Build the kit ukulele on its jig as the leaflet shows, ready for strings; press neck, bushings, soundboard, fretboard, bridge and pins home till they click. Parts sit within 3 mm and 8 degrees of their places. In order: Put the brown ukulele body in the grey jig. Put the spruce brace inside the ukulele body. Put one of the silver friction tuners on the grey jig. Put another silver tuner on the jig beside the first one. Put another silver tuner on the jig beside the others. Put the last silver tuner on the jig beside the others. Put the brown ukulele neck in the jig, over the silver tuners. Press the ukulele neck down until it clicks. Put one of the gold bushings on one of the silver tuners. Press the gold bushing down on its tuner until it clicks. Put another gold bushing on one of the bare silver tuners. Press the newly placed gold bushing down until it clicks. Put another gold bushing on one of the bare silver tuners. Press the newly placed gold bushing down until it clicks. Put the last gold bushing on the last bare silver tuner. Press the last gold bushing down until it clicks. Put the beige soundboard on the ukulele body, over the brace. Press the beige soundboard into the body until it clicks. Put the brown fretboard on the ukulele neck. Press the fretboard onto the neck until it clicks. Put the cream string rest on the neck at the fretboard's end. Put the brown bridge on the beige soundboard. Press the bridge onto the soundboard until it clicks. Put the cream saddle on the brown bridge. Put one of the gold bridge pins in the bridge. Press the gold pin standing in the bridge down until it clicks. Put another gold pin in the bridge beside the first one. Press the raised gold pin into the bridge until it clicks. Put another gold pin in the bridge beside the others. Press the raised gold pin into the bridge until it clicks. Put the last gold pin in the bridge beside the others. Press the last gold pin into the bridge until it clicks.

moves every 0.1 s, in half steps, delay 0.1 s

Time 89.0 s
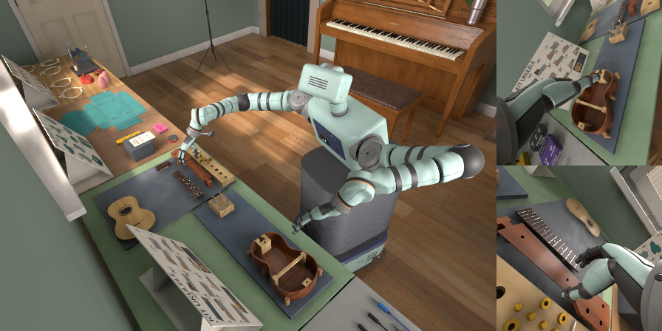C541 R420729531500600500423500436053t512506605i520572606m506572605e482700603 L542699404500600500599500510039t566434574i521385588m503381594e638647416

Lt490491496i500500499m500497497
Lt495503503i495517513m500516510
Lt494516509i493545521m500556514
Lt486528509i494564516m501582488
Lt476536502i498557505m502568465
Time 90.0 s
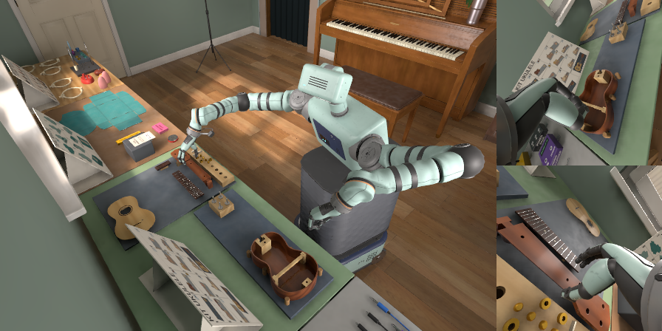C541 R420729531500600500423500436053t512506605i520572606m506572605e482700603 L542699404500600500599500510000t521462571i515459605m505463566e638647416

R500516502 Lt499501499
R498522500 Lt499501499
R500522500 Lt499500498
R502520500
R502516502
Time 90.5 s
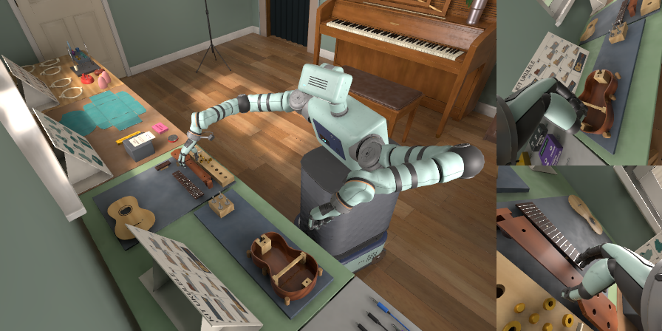C541 R419734531500600500423500436053t512506605i520572606m506572605e483702603 L542699404500600500599500510000t519463569i515460604m505463562e638647416

R502510502 Lt499500499
hold
R502498500
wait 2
Rt500505500i500497500m500494500
R504496502t500511500i500491500m500489500
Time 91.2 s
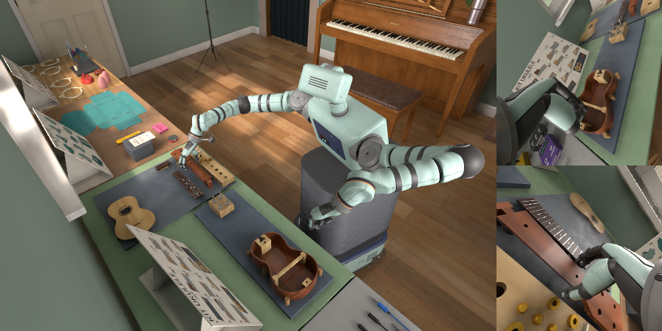C541 R419737531500600500423500436053t512506605i520572606m506572605e483704603 L542699404500600500599500510000t518463568i515461604m505463562e638647416

Rt500511500i500490500m500489500
Rt500505500i500491500m500495500
Rt500504500
Rt501503499i500498499m500498499
Rt501510498i500496499m499495499
Rt501516496i499493498m499492497
Ri499492498
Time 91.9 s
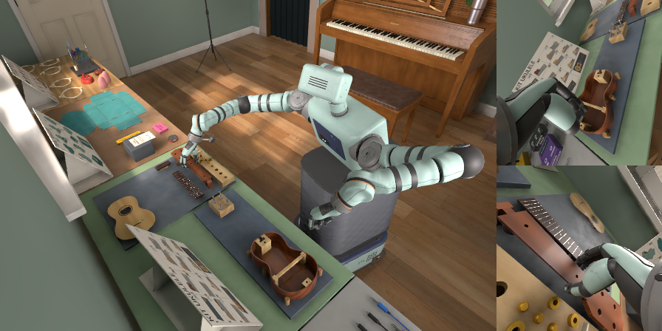C541 R419737531500600500423500436034t513516605i520562606m506562605e483704603 L542699404500600500599500510000t518463568i515461604m505463562e638647416

R502496500t501516496i499490498m500491497
Rm500491498
hold
Rm500492498
R502488500
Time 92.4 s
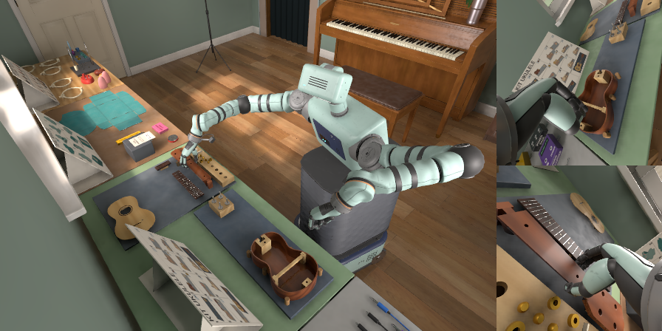C541 R419737531500600500423500436031t513517604i520561605m505560605e483704603 L542699404500600500599500510000t518463568i515461604m505463562e638647416

R502472500
R507454495
R516436482
R526426465
R537424448
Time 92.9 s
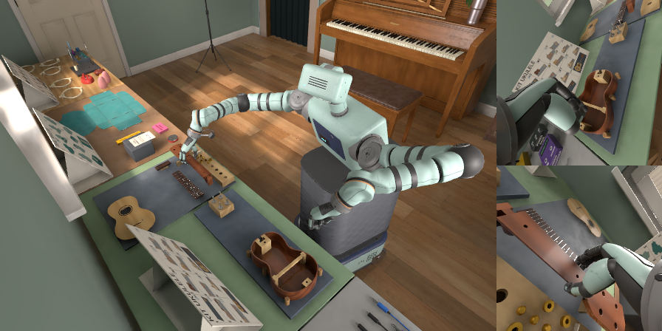C541 R421728529500600500423500436031t513517604i520561605m506560605e482700602 L542699404500600500599500510000t518463568i515461604m505463562e638647416

R546434433
R554454420498500500500
R559474412
R561488411
R561494411 L491496507500502500500
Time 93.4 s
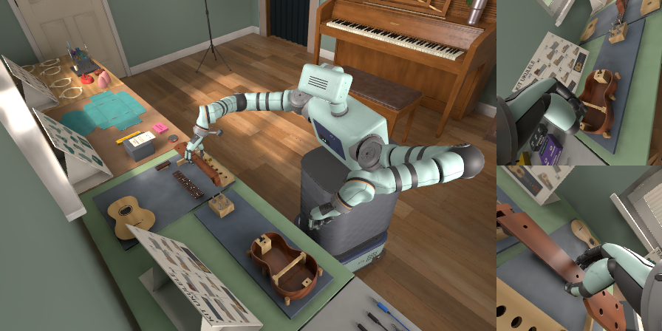C541 R434714509500600500423500436031t513517604i520561605m506560605e478693590 L542699404500600500599500510000t518463568i515461604m505463562e638647416

R561496411 L470496516500508500500
R561498411 L442498527500514500500
R561498411 L421500537500520500500
R561496411 L409498537502520502500e373676398
R561496411 L405496537502520504500
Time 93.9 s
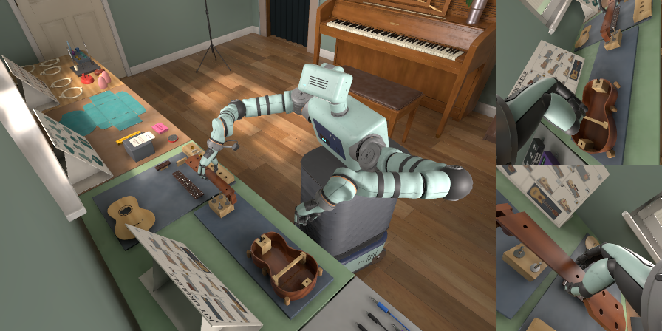C541 R450714484500600500423500437031t513517604i520561605m506560605e476692570 L529699410501600500600499500000t518463568i515461604m505463562e625662402

R561494413 L402498546498524502500
R562494417498500500500 L401506552498524502500
R562496417 L409524549498520502500
R559500416 L423548539498518502500
R546508433498500500500 L444556527498514502500
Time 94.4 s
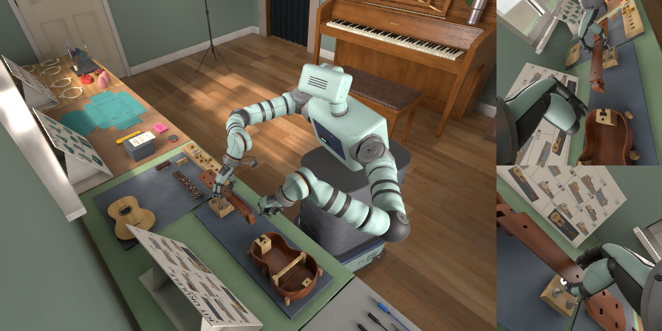C541 R467714459500600500423500437031t513517604i520561605m506560605e481689546 L503702420501600501598499480000t518463568i515461604m505463562e590687395

R529524463 L468548516500508502500
R514524488 L485532510500504504500
R504510500 L495512507
hold
hold
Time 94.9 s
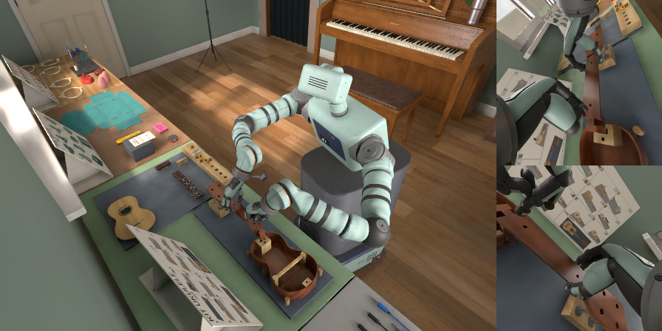C541 R474719449500600500423500437031t513517604i520561605m506560605e485691537 L494714424500600500596500473000t518463568i515461604m505463562e582695397

hold
hold
hold
hold
R500496504
hold
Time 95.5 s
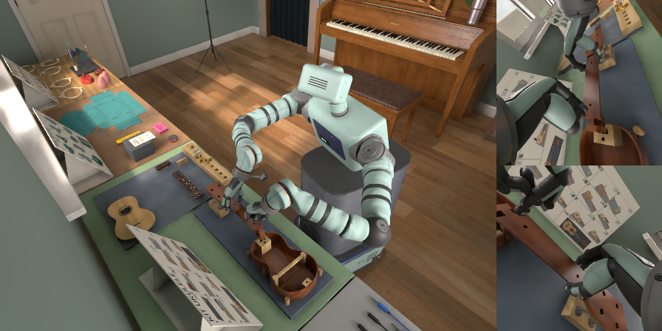C541 R474719449500600499423500437031t513517604i520561605m506560605e485691537 L494714424499600500596501473000t518463568i515461604m505463562e582695397

R502496504
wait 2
R502498504498500500500 L502502502
R502502504496500500500 L502506502
R502504502496500500500 L502508502500500498500
R502506502496500500500 L500508504
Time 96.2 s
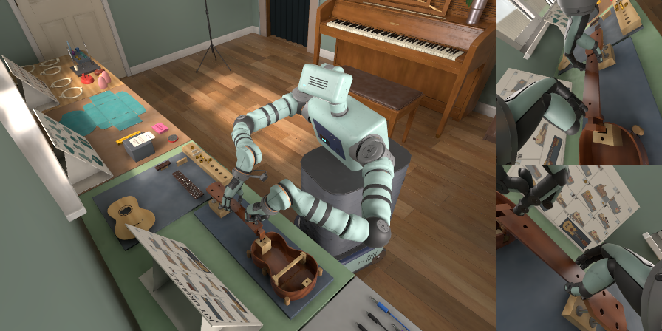C541 R474720449501600498423499437031t513517604i520561605m506560605e485692538 L494715424499600500596501473000t518463568i515461604m505463562e582696397

R502506504t500516497i499492499 L500506504
R500504504 L502506502
R500502502 L502508502
R502502502t501514497i499494498m500493498 L502508502
R502504504t501512498i500495499m500494499 L502508502
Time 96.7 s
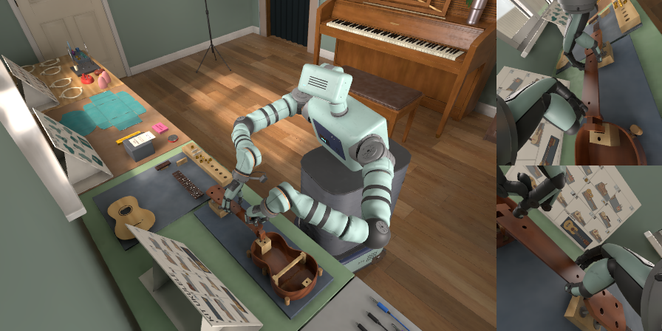C541 R474722449501600496423498437031t512517604i520560606m506560605e485694539 L494718424500600500596500473000t518463568i515461604m505463562e582697397

R502504504t501510498m500495499 L502506502
R502504502 L502508502
R502504502i499495499 L502514502
R502494502 L502496500
R500490500 Li499498501
